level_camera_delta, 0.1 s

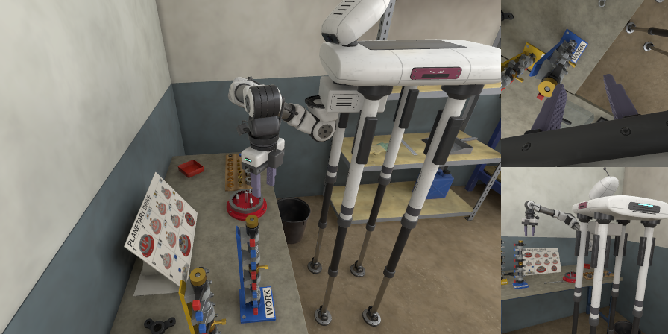R 21 409 544, 0 100 0, 64 0 77, 50. Base. Camera 845, -2 54 84, 100 3 0

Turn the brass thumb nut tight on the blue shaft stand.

done
